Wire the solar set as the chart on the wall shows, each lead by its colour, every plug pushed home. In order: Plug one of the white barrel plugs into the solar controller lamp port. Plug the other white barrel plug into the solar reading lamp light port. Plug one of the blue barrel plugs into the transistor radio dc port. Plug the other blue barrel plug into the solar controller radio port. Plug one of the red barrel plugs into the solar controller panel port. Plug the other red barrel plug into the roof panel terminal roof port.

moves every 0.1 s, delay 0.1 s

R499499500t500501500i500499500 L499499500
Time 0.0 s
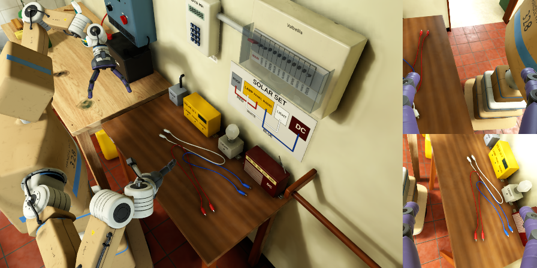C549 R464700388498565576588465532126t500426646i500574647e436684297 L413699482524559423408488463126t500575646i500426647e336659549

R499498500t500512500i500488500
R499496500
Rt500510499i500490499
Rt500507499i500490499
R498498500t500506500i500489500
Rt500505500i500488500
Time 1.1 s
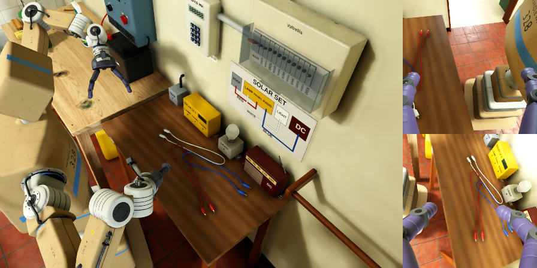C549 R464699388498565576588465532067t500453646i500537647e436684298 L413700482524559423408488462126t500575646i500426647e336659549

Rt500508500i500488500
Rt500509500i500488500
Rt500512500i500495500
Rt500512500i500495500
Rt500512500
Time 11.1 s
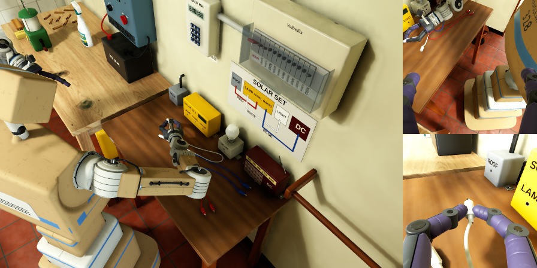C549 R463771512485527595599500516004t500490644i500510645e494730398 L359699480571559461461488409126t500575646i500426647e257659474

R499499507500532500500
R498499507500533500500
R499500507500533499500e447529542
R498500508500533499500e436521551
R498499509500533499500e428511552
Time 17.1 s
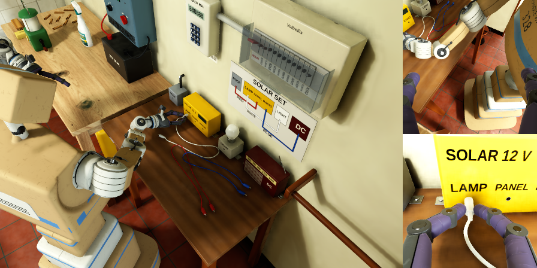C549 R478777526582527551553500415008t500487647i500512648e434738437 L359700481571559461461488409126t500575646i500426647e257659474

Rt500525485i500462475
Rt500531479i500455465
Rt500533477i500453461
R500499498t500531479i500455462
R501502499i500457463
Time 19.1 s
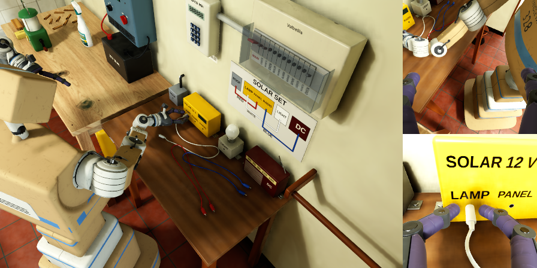C549 R480775528582528551553500415033t500472646i500522646e435736438 L359699481571559461461488409126t500575646i500426647e257659474

R501496498i500501500
R501497498t500497501
R498500495t500499501
R493504492t500501501
R493504492t500505500
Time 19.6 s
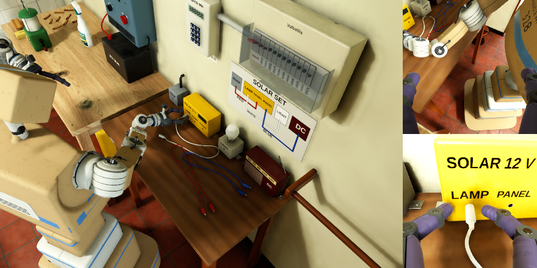C549 R479776527582528551553500415036t500470647i500523646e434737438 L359700481571559461461488409126t500575646i500426647e257659474

Rt500506499
Rt500505499
hold
Rt500503500i500497500
R503499498t500505500i500496500
R505500499i500496500
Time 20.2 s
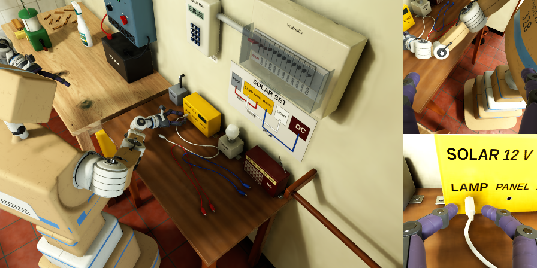C549 R478777526582527551553500415027t500478646i500521646e434737437 L359699481571559461461488409126t500575646i500426647e257659474

Rt500505500i500496500
Rt500505500i500496500
R501498499t500505500i500496500
R503498499t500505500i500496500
R503497499t500505500i500496500
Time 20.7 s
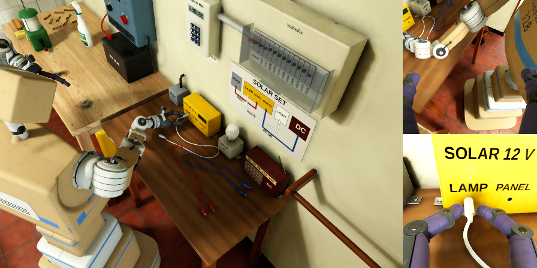C549 R480777527582527551553500415012t500486646i500515646e433737438 L359700481571559461461488409126t500575646i500426647e257659474

R503497499t500499500i500496500
R504497499t500503499i500496499
R504497499t500518492i500476488
R503497500t500531482i500460473
R503497500t500535476i500454463
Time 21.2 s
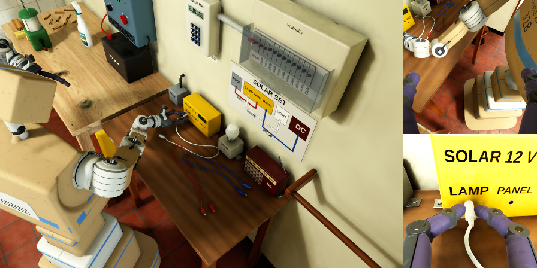C549 R481777528582528551553500415006t500489645i500512646e433736438 L359700481571559461461488409126t500575646i500426647e257659474

Rt500533477
R503498498t500532478
Rt500532479
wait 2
R504498498
R505498499e505499501
R505498500e506498501
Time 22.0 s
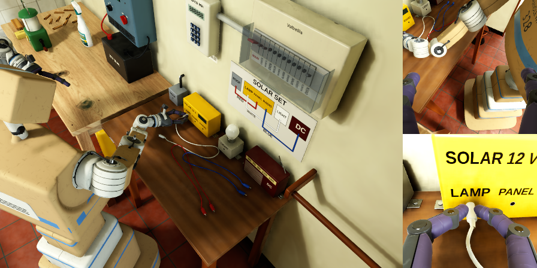C549 R481777528582528551553500415005t500491644i500512645e434735439 L359699480571559461461488409126t500575646i500426647e257659474

R506498501e505497502
R507498501
R508497502
hold
hold
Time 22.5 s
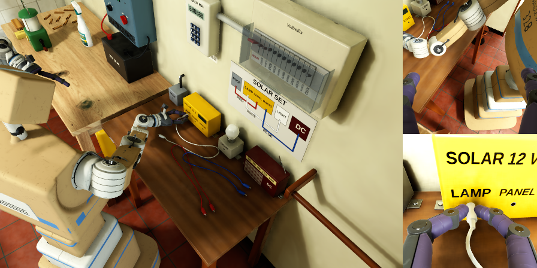C549 R481777529582528550552500415004t500491644i500512645e434735439 L359699480571559461461488409126t500575646i500426647e257658474

R508498502
R509498503
Re506498501
hold
R509498501
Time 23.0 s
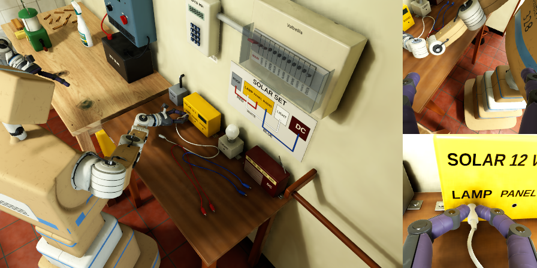C549 R481777529582528550552500415004t500493643i500514645e435734439 L359699480571559461461488409126t500575646i500426647e257658474

hold
R509498501
Rt500523486i500461476
R505498500t500508496i500485494
R502499498t500499500i500500501
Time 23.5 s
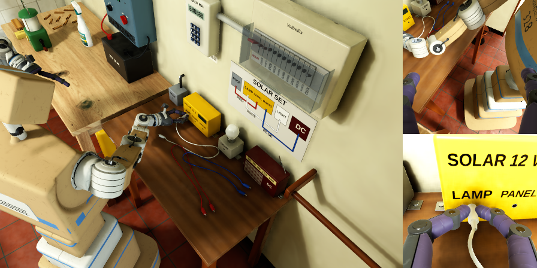C549 R481777529582528550553500415006t500492643i500515646e435735439 L359700481571559461461488409126t500575646i500426647e257658474

R502499498t500497500i500502500
Rt500495500i500503500
Rt500489502i500504500
R501498497t500487503i500505500
Rt500485504
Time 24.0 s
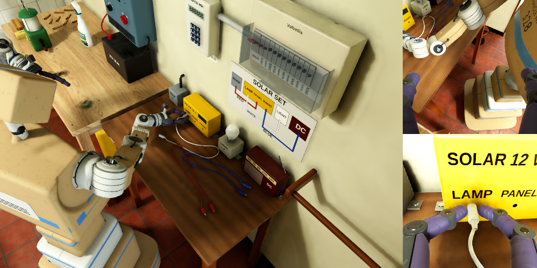C549 R481777529582528551553500415017t500486643i500520646e436735439 L359700481571559461461488409126t500575646i500426647e257659474

Rt500486504i500501500
R501496499t500490504i500501501
R499490497t500502500i500490497
R496483495t500515495i500474489
R492477490500497500500t500528487i500462479
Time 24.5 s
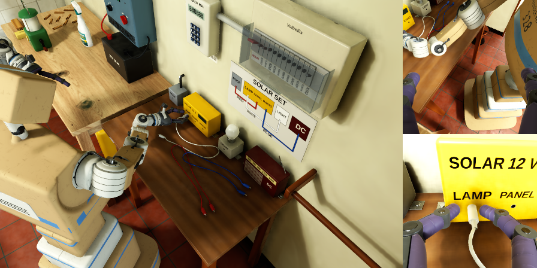C549 R480774528582528551553500415010t500485644i500511643e439736438 L359700481571559461461488409126t500575646i500426647e257659474

R488475486500492501500t500522490i500472485
R489483482499484502500t500489505i500516508
R491493482498476502500t500487505i500518508
R492498482498472502500
R492498483498470502500t500495501
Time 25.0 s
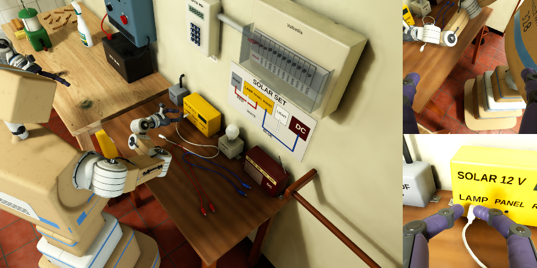C549 R474767521560533573577500437020t500481646i500517646e466742423 L359699480571559461461488409126t500575646i500426647e257659474

R492498483497469501500
R491498484497469501500i500501500
R491499484497468501500t500501500i500499500e540485455
R491501483496467502500i500499500e537475465
R491502484495468502500e530472477
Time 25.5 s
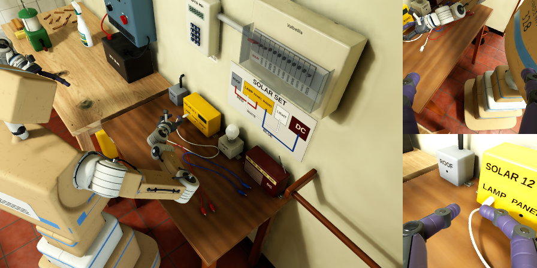C549 R468767514511538592599499488022t500480646i500519647e489738398 L359699480571559461461488409126t500575646i500426647e257659474

R491502484494468501500
R491502484494468500500
R491502484495468499500
R492502485495468499500
R491501486495468499500
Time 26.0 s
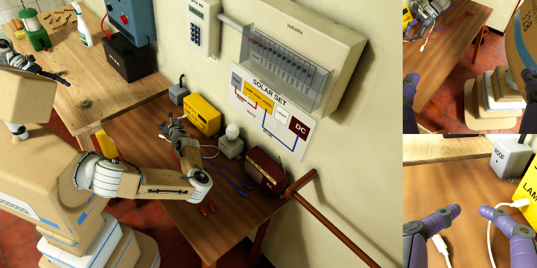C549 R462768506461546580590498544022t500481646i500519647e497726395 L359699480571559461461488409126t500575646i500426647e257659474

R491500486495469498500
R490501486495469498500
R491504487496472498500
R492507490497477498500
R495510493498485499500
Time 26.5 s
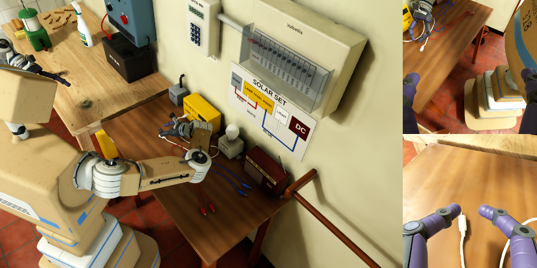C549 R457771499430552548556499583022t500481646i500519647e495717412 L359700481571559461461488409126t500575646i500426647e257659474

R498511496499493499500
R499507498
hold
hold
hold
hold
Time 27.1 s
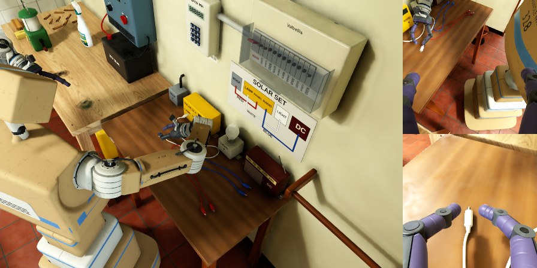C549 R456774499427553544551500586022t500481646i500519647e493716416 L359699480571559461461488409126t500575646i500426647e257659474

R499499498
hold
R499500499
hold
hold
hold
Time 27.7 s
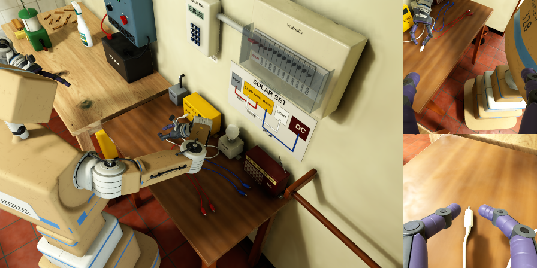C549 R456775499427553544551500586022t500481646i500519647e492716416 L359699481571559461461488409126t500575646i500426647e257659474

R500501498502500504500
R500505498504500508500
R500510498506500511500
R500512499508500513500
R500515498507500512500e480518514
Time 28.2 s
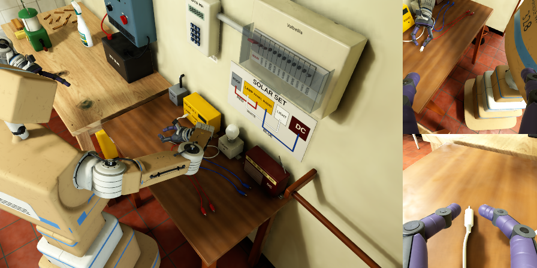C549 R456779499420538547551501586022t500481646i500519647e488722419 L359699480571559461461488409126t500575646i500426647e257659474

R500516498506500510500
R499512498
R499507498
R499502498501501500500
hold
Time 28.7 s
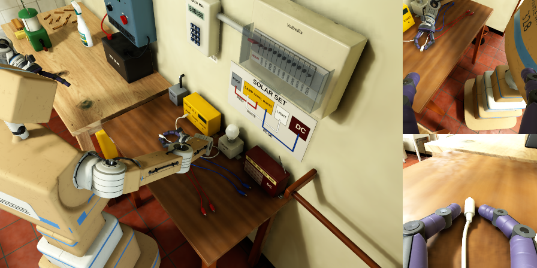C549 R456784499417527549551500586021t500481646i500519647e481728423 L359699480571559461461488409126t500575646i500426647e257659474

R499499498500500500500
hold
hold
Rt500504500i500495500
hold
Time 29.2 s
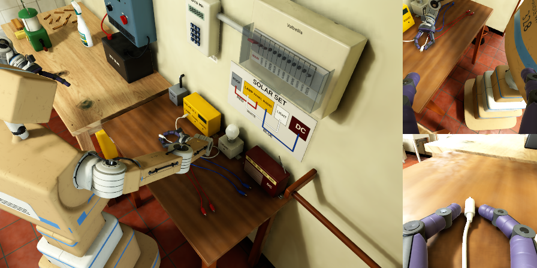C549 R456784499417527549551500586019t500482646i500517647e481728423 L359700480571559461461488409126t500575646i500426647e257659474

Rt500505500i500495500
Rt500505500i500494500
Rt500505500i500494500
Rt500506500i500494500
Rt500507497i500490496
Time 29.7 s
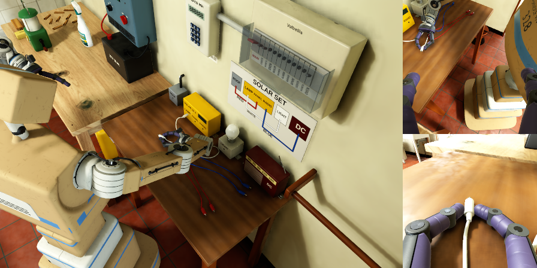C549 R456784498417527549551500586010t500486647i500512648e481728423 L359699480571559461461488409126t500575646i500426647e257659474

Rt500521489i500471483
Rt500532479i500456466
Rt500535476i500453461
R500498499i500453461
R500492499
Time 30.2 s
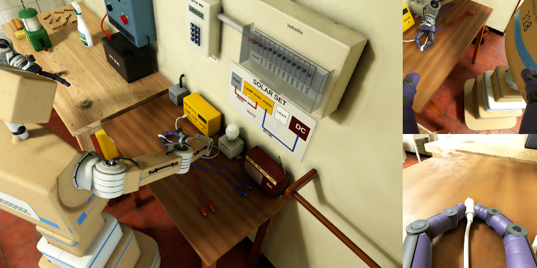C549 R456784499417527549551500586005t500489645i500511646e481728423 L359700481571559461461488409126t500575646i500426647e257659474

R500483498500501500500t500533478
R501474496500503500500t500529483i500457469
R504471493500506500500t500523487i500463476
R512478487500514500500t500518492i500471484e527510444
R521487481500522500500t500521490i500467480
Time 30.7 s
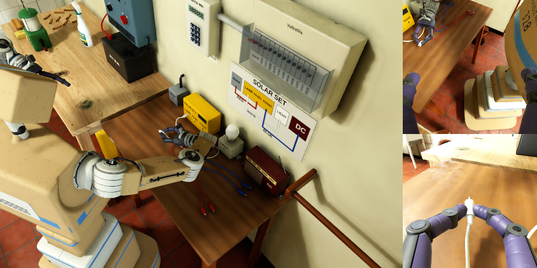C549 R459774497423528558560501580005t500489645i500511646e493727406 L359699481571559461460488409126t500575646i500426647e257659474

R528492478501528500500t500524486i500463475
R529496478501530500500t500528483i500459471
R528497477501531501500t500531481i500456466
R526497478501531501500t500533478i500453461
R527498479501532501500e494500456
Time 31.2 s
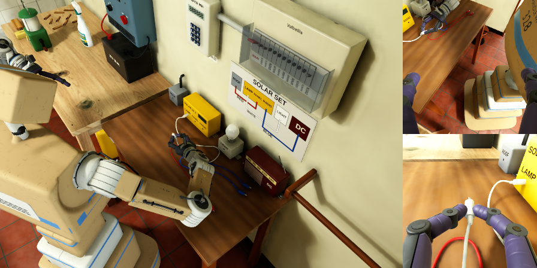C549 R475772486465528589593500537004t500489645i500510646e495734369 L359699480571559461460488409126t500575646i500426647e257659474

R526498480501531500500
R527498479501531500500
R527499479501531500500
R526499480501531500500
R526499481501531500500
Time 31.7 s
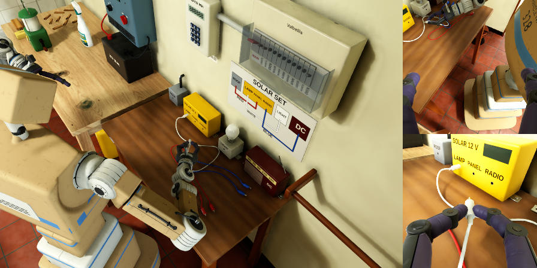C549 R491771475518528594598500481004t500489645i500511646e488737355 L359699480571559461460488409126t500575646i500426647e257658474

R527499481501532500500
R527500481500532500500e460541509
R527501481500532499500e455542520
R526502483500530499500e453540529
R523506491500523500500
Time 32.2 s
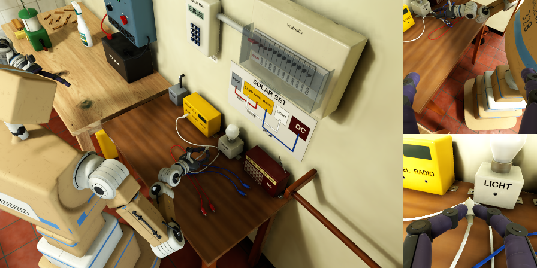C549 R508771465566527570573501432004t500489645i500511646e469756360 L359699480571559461461488409126t500575646i500426647e257658474

R520511498500516500500
R514512503500509499500
R509510505t500530481i500454463
R504505504t500525486i500460472
Rt500520490i500467479
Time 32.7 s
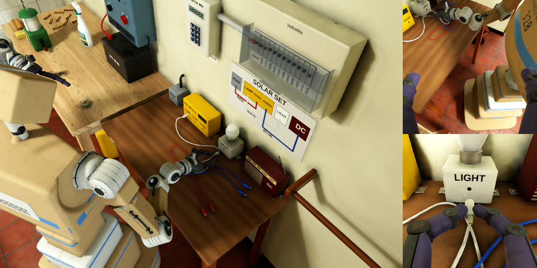C549 R516777465576527559561500421005t500489645i500511646e463761368 L359699480571559461461488409126t500575646i500426647e257659474

Rt500514494i500474486
hold
Rt500516493
R500499499
R502499501499500502500
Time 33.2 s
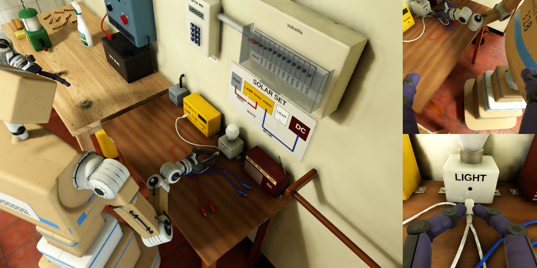C549 R515777465576527559561500421006t500488646i500510646e463761369 L359699480571559461461488409126t500575646i500426647e257659474

R506499504497501504500
R509498507496501505500
R510498507497501504500
R509498506498501503500
R508498505
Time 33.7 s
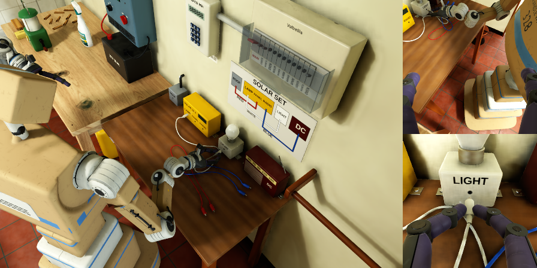C549 R520777469575535556560500420006t500488646i500510646e465760373 L359700481571559461461488409126t500575646i500426647e257659474

R506499504
R506498504
R506498504t500518491i500472483
R508498504t500522489i500467480
R509498505t500525486i500463476
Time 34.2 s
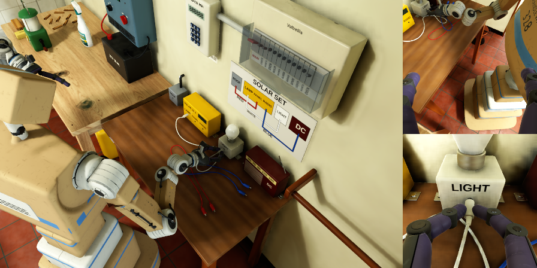C549 R522777471575536556560500420005t500488646i500510646e467759375 L359699480571559461461488409126t500575646i500426647e257659474

R510498506t500528483i500460471
R509499505t500531481i500456467
Rt500533478i500453463
R507499504
hold
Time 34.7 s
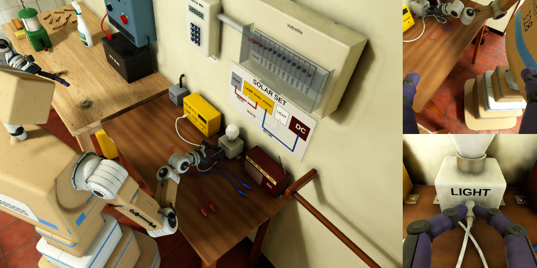C549 R523776472575536556560500420004t500490644i500510646e467759376 L359699480571559461461488409126t500575646i500426647e257658474

hold
hold
hold
hold
hold
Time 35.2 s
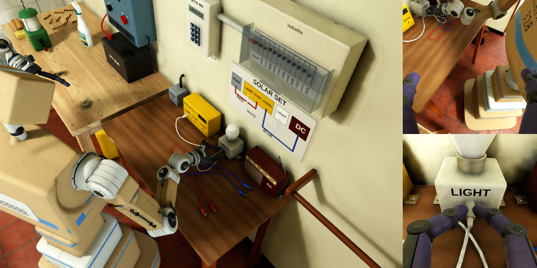C549 R523776472575536556560500420004t500490644i500510646e467759376 L359699480571559461461488409126t500575646i500426647e257658474

hold
hold
hold
R503499501t500518491i500472485e504498501
R500499499t500499500i500499500
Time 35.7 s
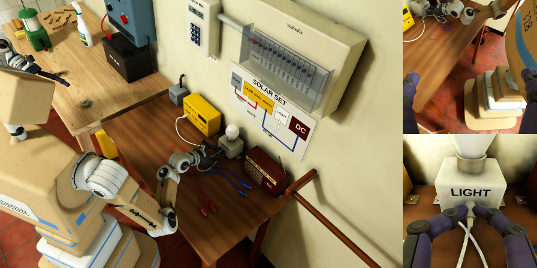C549 R523776472575536556560500420004t500490644i500511646e468759376 L359699480571559461461488409126t500575646i500426647e257658474

Rt500498500i500502500
Rt500496500i500503500
R500499499t500494500i500506500
Rt500493501i500506500
Rt500496501
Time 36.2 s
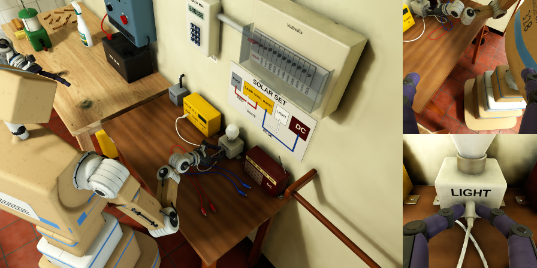C549 R523776472575536556560500420018t500482645i500517646e468759376 L359700481571559461461488409126t500575646i500426647e257659474

R499498498i500502500
R496492497
R494485494
R494478489500503500500
R496475484499508500500
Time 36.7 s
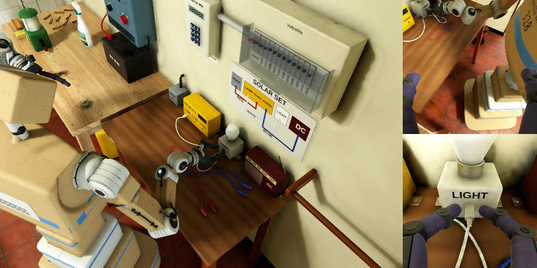C549 R522771469576536555559501419022t500481646i500519646e467759375 L359699480571559461461488409126t500575646i500426647e257659474

R506483478499516502500e480509531
R517492472498524504500e466511548
R523499469498529505500e459507559
R524503467498532505500e462498562
R525503466498533505500e470488562
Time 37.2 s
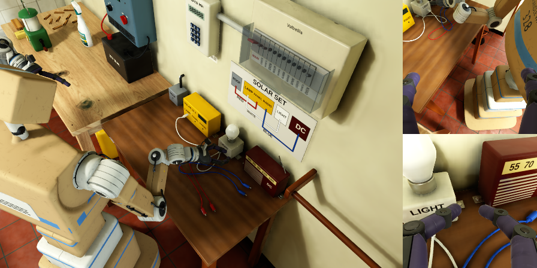C549 R531767454589542520521501402021t500481646i500519646e452762397 L359700481571559461461488409126t500575646i500426647e257659474

R525503466499532506500e480480561
R525503467500532506500e492473558
R524503468500531506500e505467552
R523506471500528505500e513464543
R519510476501523504500e516467532
